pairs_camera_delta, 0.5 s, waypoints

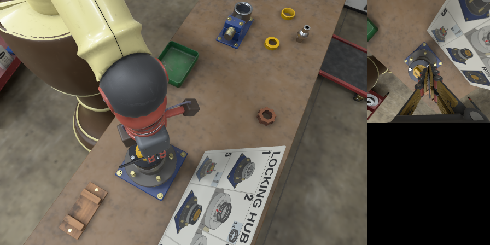R -65 68 556, -1 41 91, 40 84 -37, 4. Camera 726, 1 -40 -91

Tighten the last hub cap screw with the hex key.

position x=+5 y=+3 z=-1 rotation rx=+0.8 ry=-25.7 rz=-56.7 grip=-4
